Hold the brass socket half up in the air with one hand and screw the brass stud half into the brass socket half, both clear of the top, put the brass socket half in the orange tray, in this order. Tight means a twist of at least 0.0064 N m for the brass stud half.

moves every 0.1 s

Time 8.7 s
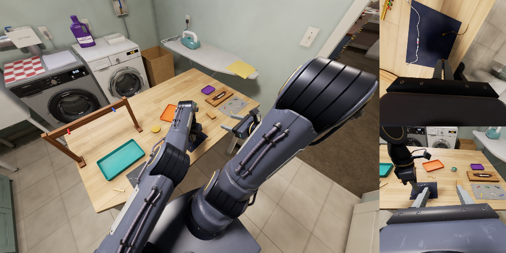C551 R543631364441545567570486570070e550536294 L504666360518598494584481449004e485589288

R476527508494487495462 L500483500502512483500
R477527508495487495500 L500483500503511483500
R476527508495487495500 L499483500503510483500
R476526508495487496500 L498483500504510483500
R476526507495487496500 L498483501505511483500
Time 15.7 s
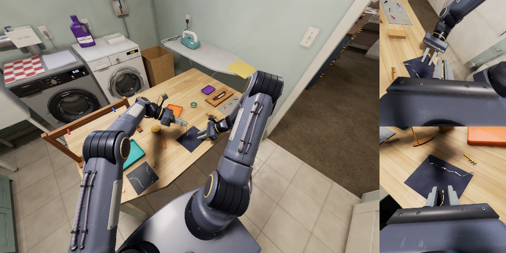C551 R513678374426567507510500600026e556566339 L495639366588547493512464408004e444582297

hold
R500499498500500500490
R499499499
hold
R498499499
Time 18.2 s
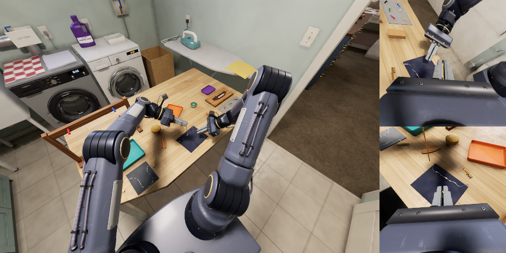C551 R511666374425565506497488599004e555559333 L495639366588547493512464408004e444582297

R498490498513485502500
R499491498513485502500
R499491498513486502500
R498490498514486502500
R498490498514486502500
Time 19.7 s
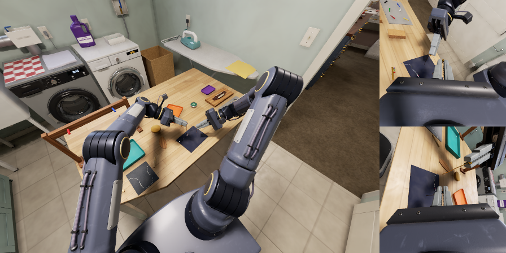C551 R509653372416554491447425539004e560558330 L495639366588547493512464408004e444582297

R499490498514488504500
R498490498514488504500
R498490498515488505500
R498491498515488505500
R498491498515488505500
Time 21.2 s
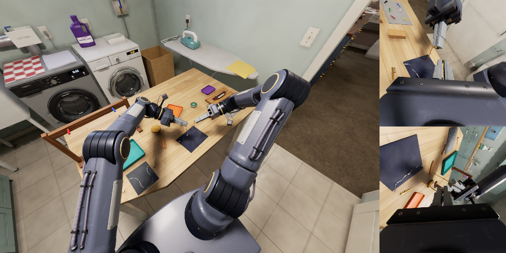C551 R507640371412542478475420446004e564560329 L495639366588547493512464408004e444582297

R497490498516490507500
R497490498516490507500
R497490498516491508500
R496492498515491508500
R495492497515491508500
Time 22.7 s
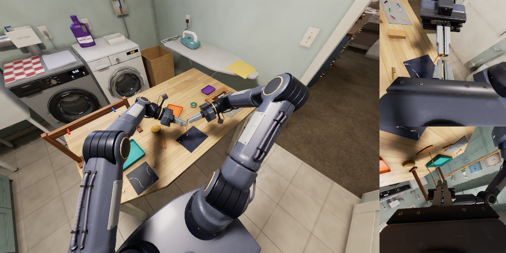C551 R498635368410531469521468408004e567564330 L495639366588547493512464408004e444582297

hold
R499501498
R499502497
R499502497
R499501498
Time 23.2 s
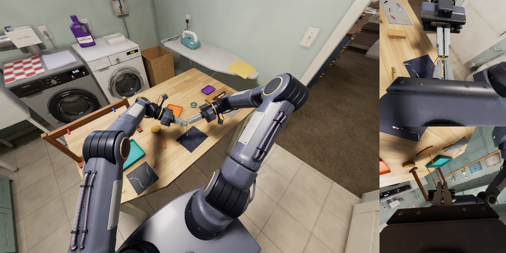C551 R497636367410531469521468408004e567564331 L495639366588547493512464408004e444582297

R499501498
R499501498
R499501498
R499500498
R499500498
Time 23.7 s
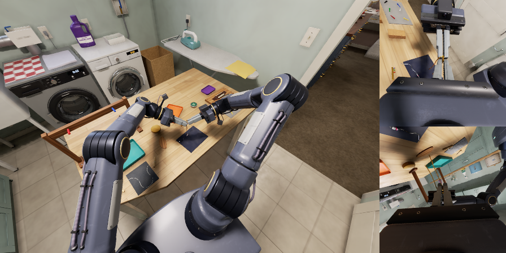C551 R497637367410531469521468408004e567565331 L495639366588547493512464408004e444582297

R499500498
R499500498
hold
hold
hold
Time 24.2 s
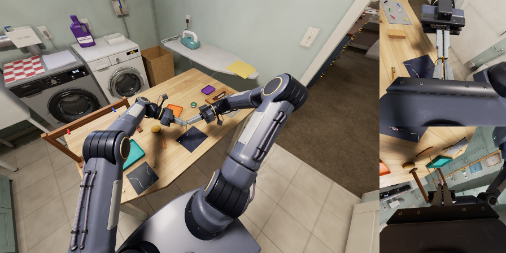C551 R497637367410531469521468408004e567565331 L495639366588547493512464408004e444582297

R499500498
hold
hold
hold
R500500498497507497500
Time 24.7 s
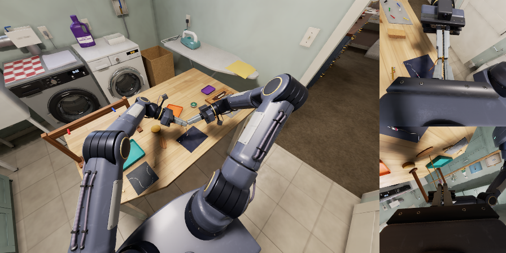C551 R497637367410531469520467408004e568565331 L495639366588547493512464408004e444582297

R500500497494513494500
R500499497492516492500
R499499498492515492500
R500498499495510495500
R501497499
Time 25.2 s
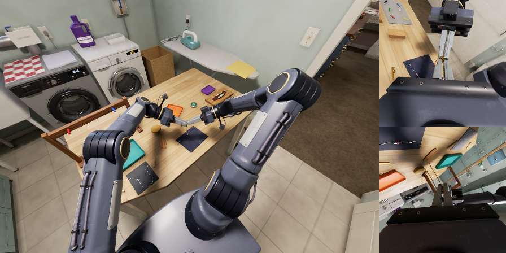C551 R497637367409538487495456410004e566557324 L495639366588547493512464408004e444582297

hold
hold
R500499499
hold
hold
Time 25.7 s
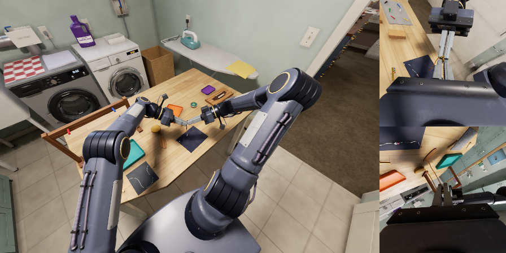C551 R497637367409538487495456410004e566556323 L495639366588547493512464408004e444582297

R500498499500500500510
R500498499500500500509
hold
hold
R500499499500499497500
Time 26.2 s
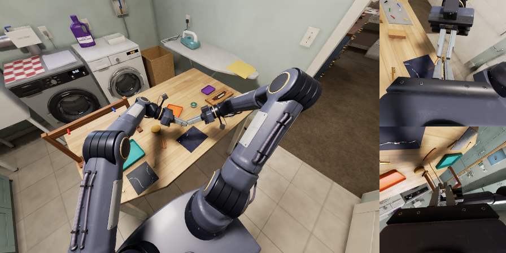C551 R497637367409538486495456410013e566556323 L495639366588547493512464408004e444582297

R500498499500495490500
R500497500499492484500
R499496500499491482500
R499497500499491481500
R499498499499491481500
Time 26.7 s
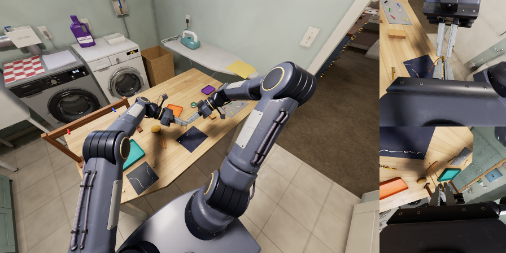C551 R497636367426562474495456410013e559552322 L495639366588547493512464408004e444582297

R499499499499491481500
R499499498499492482500
R498500498500491482500
R498500498500491482500
R498501498499493485500
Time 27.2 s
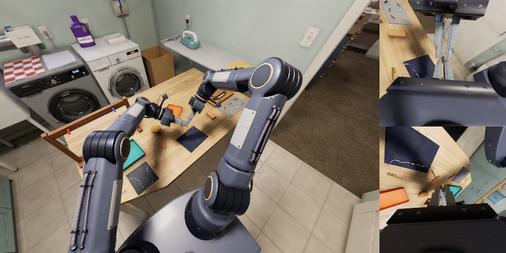C551 R496636367455581463494456410013e551550325 L495639366588547493512464408004e444582297

hold
hold
hold
hold
hold
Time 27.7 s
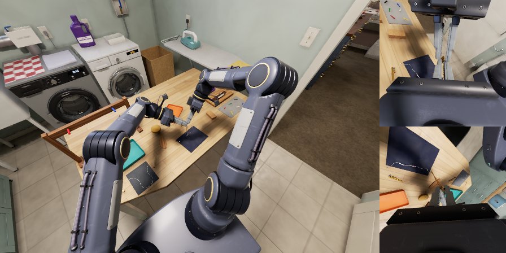C551 R496636367458583462494456410013e550550326 L495639366588547493512464408004e444582297

R499499499501499500497
hold
R500499499500500500500
R500499498
hold
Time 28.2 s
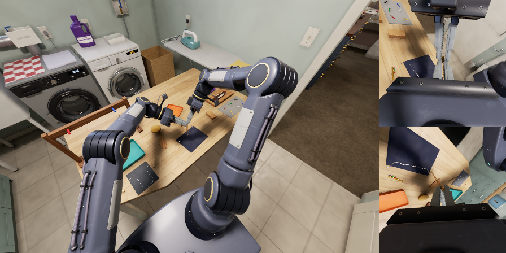C551 R496636367459583462494456410010e550551326 L495639366588547493512464408004e444582297

R499499499500500500497
R500499499
R500499499501500500497
hold
hold
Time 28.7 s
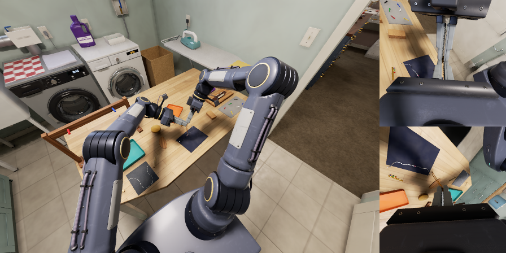C551 R496636367459583462495457410004e550550326 L495639366588547493512464408004e444582297

R500499498495510495506
R500499498486527487500
R499499498480540482500
R499499499478544480500
R500499499478545479500
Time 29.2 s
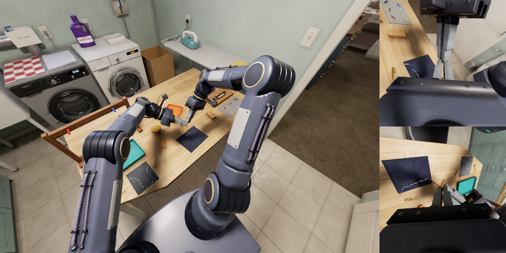C551 R496636367459583462438444446004e547549326 L495639366588547493512464408004e444582297

R500499499477545479500
R500499499478545479500
R500499499478545479500
R500499499478545479500
R500499499478545479500
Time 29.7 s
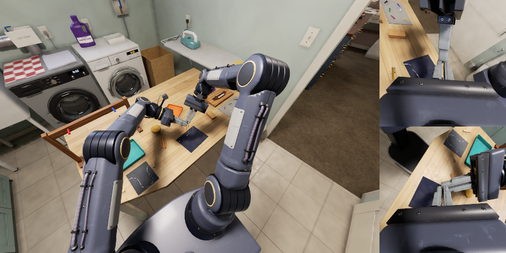C551 R496636367459583462410470532004e543548325 L495639366588547493512464408004e445582297

R500500499478545479500
R500500499478546478500
R500499499478545479500
R500499499478545479500
R501499499478545479500
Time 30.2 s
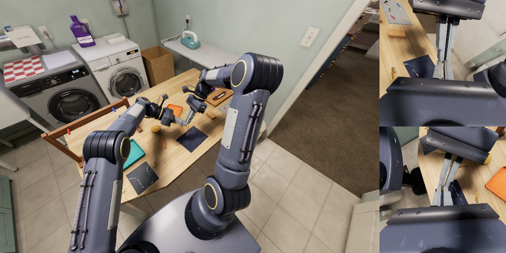C551 R496636367459583462455518587004e538546324 L495639366588547493512464408004e445582297

R500499499478545479500
R500500498478545479500
R500500498477546478500
R501499498478545479500
R501499499477546479500e494500500
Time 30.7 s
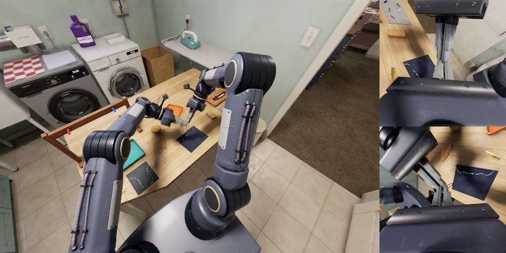C551 R496636367458583462541554573004e534545324 L495639366588547493512464408004e445582297

R500499498477546479500
R500499498477546478500
R500499498482536482500
R500499498491518491500
hold
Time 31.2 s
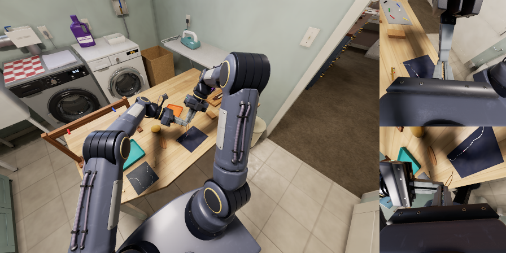C551 R496636367459583462587549512004e530545323 L495639366588547492512464408004e445582297

hold
R500499498500499500510
R500499498500499500508
hold
hold
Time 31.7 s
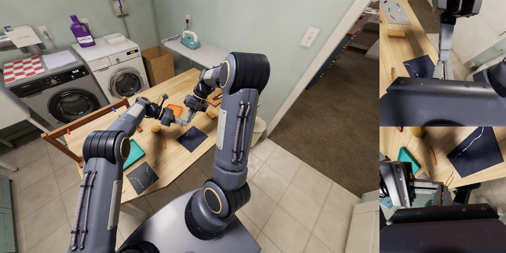C551 R496636367459583462587549511008e530545324 L495639366588547493512464408004e445582297

hold
hold
R500499499502497501500
R500499499509482508500
R500499499517466516500
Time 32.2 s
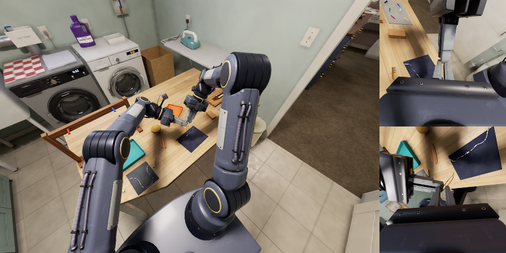C551 R496636367459583462583551523012e531545324 L495639366588547493512464408004e445582297

R500499499522457520500
R499499499523454522500
R499499498523454521500
R500499498522455521500
R500499498522456521500
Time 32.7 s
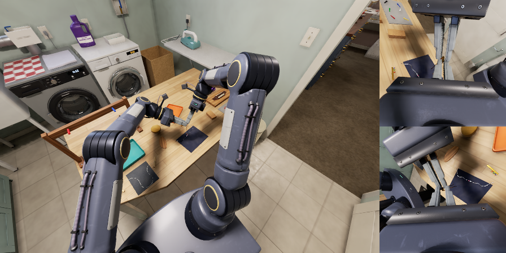C551 R496636367459583462508545589012e536546324 L495639366588547493512464408004e445582297

R500499499523455521500
R499499499523455521500
R500499499523454521500
R500499499523455521500
R500499499523454521500
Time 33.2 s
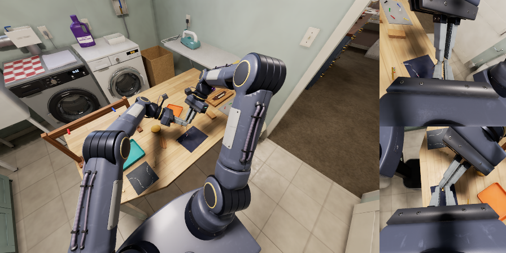C551 R496636367458583462429496570012e540547324 L495639366588547493512464408004e444582297

R500499498522455520500
R500499498522455520500
R500499498523455521500
R500499499522455521500
R499499499523454521500
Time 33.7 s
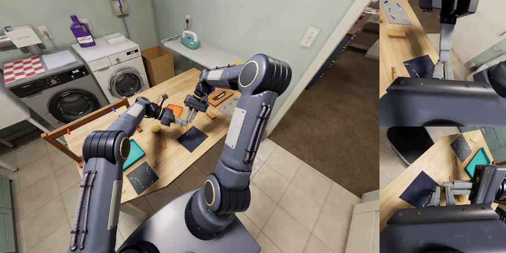C551 R496636367459583462411455499012e544548325 L495639366588547493512464408004e444582297

R499499499523455521500
R500499498523454521500
R500499498522455520500
R500499499522455520500
R500499499522456521500
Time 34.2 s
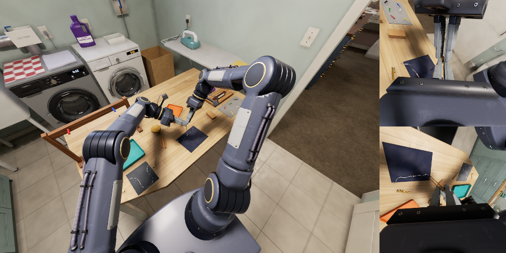C551 R496636367459583462474449418012e548550326 L495639366588547493512464408004e444582297

R500499499523455521500e512506503
R500499498523455521500
R500499498523454521500
R499500498523454521500
R499500499523455521500
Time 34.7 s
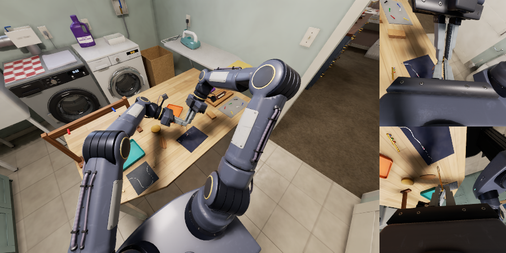C551 R496636367459583462557491419012e553552327 L495639366588547493512464408004e444582297

R500499499521457520500
R500498499514472513500
R500499499
hold
hold
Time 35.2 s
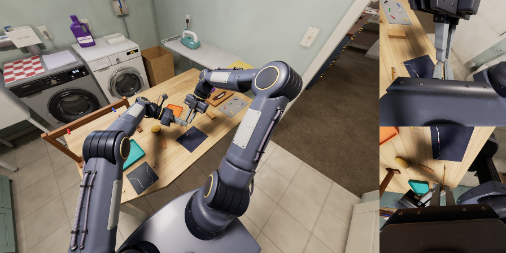C551 R496636367459583462580513442012e555554327 L495639366588547493512464408004e444582297

R500499498500500500497
hold
hold
hold
hold
R499499499500500500497
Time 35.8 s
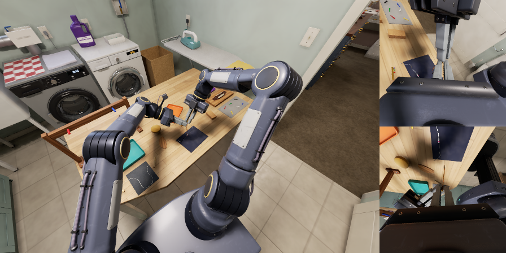C551 R496636367459583462580514442005e555554327 L495639366588547493512464408004e444582297

hold
hold
R500499498495510495500
R500499498487527487500
R500499498481540482500
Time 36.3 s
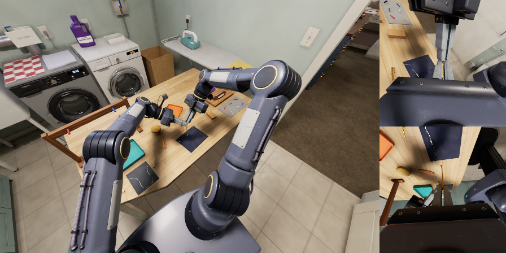C551 R496636367459583462569501428004e554553327 L495639366588547493512464408004e444582297

R500499498478544480500
R500499498477545479500
R500499499477545479500
R500499499478545479500
R500499499477545479500
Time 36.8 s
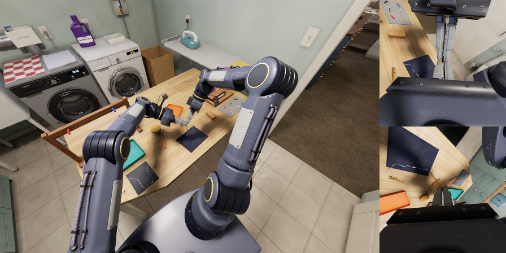C551 R496636367458583462491455411004e550550326 L495639366588547493512464408004e444582297

R500499498478545479500
R500500499477546478500
R500499498478545479500
R500499499478545479500
R500499499478545479500
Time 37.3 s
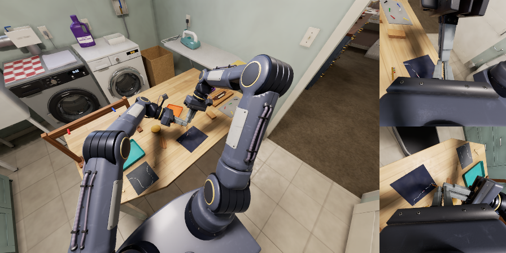C551 R496636367459583462420447471004e545548325 L495639366588547493512464408004e444582297

R500499499477546479500
R500499499478545479500
R500499499478545479500
R500499499478545479500
R500500498477546479500
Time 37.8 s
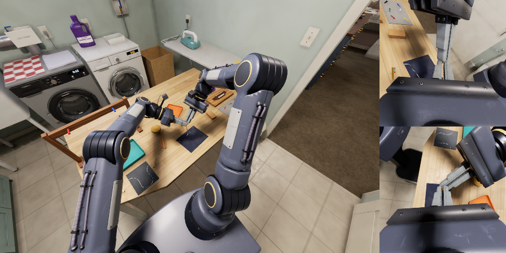C551 R496636367459583462424492564004e541547325 L495639366588547493512464408004e445582297

R500500498478545479500
R500499499478545479500
R500499499478545479500
R500499499478545479500
R500499498478545479500
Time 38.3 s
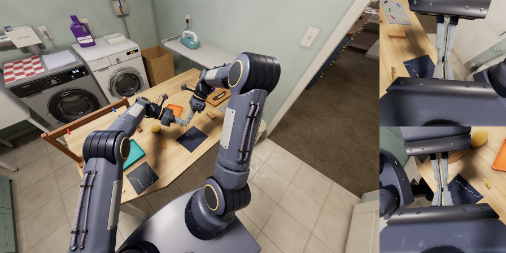C551 R496636367459583462499542591004e536546324 L495639366588547493512464408004e445582297

R500499498478546479500
R500499498478544479500
R500500499477545479500
R500500499477545479500e493500501
R500499499478545479500
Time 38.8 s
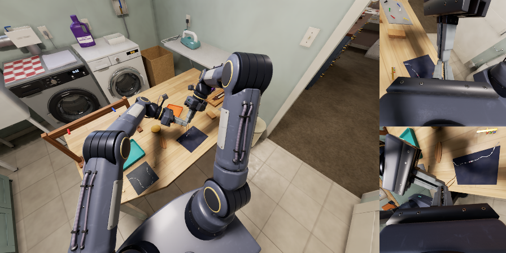C551 R496636367458582462575555537004e532545324 L495639366588547493512464408004e445582297

R500499498483536483500
R500499498491518491500
hold
hold
R500499499501500500508
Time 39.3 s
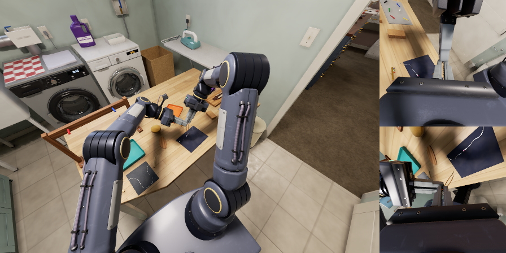C551 R496636367459583462587549511004e530545324 L495639366588547493512464408004e445582297

hold
hold
hold
hold
hold
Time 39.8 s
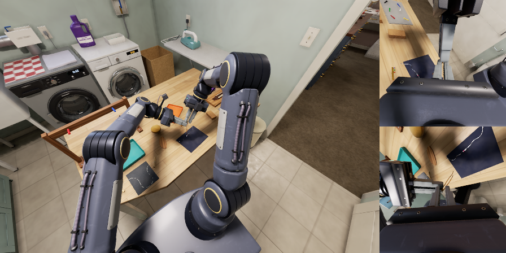C551 R496636367459583462587549512012e530545323 L495639366588547493512464408004e444582297

R500499498501498501500
R500499498508484507500
R500499498516467515500
R500499499521457520500
R500499499523455521500
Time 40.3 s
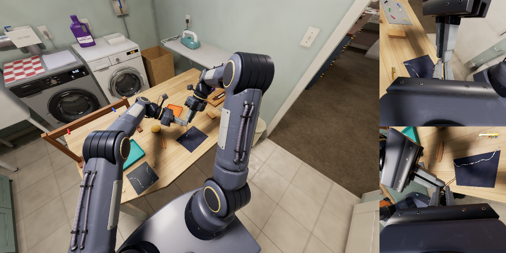C551 R496636367459583462558556559012e533545324 L495639366588547493512464408004e444582297

R500499499523455521500
R500499498522455521500
R499499499523454521500
R499499499523455521500
R499499498523455521500
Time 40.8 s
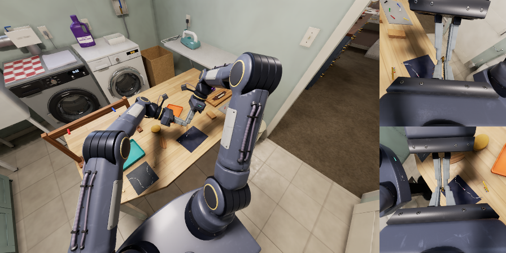C551 R496636367459583462474529592012e537546324 L495639366588547493512464408004e444582297

R500500498523454521500
R500499499522455520500
R500499499522455521500
R500499499522456521500
R500499498523454521500
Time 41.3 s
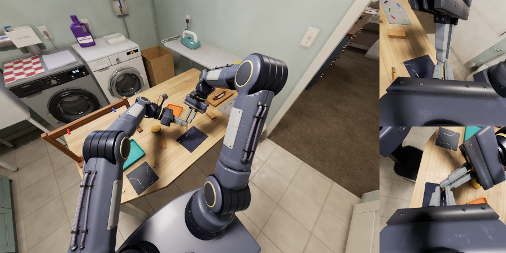C551 R496636367458583462413476544012e541547325 L495639366588547493512464408004e444582297

R500499498523454521500
R500499498522455520500
R500499499522455521500
R500499499523455521500
R500499499523455521500
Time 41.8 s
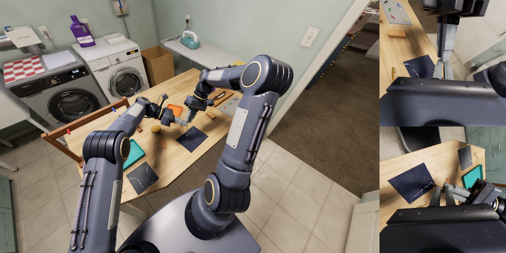C551 R496636367459583462429445457012e545549325 L495639366588547493512464408004e444582297

R499499498522456520500
R499499499523454521500
R500499499522455521500
R500499499522455521500
R500499498522456521500
